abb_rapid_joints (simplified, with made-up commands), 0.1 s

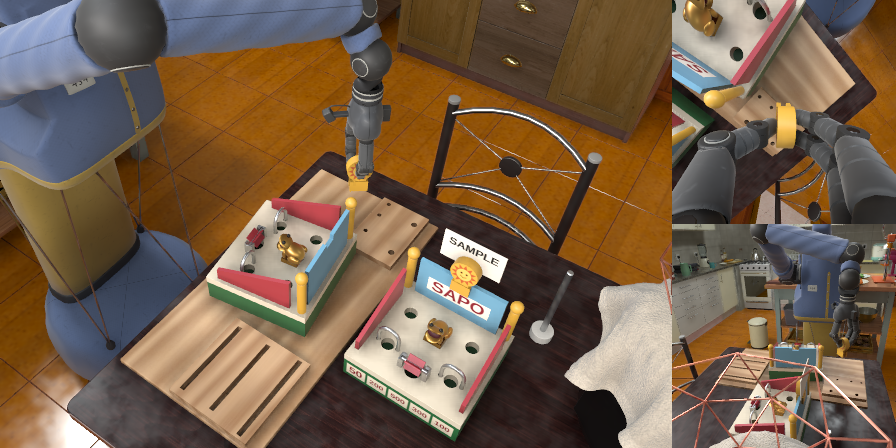R joints 121 3 -112 89 -70 32 46, 746 154 202, -2 0 -100, -63 78 1, 14, tips 0 -18 176, 15 19 178, -15 19 178. Torso joints 567. Base. Camera 1229 -756 1139, -34 58 -74, 84 54 3
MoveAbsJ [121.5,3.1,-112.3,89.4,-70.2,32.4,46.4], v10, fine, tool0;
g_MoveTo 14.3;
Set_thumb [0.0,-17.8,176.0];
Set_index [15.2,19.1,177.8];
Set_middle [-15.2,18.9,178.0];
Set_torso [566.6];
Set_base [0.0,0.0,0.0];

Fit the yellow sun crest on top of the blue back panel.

MoveAbsJ [123.5,3.6,-113.2,89.5,-69.7,34.2,54.6], v150, fine, tool0;
g_MoveTo 0.5;
Set_thumb [0.0,5.3,164.7];
Set_index [15.2,0.8,170.6];
Set_middle [-15.2,0.7,170.4];
Set_torso [565.3];
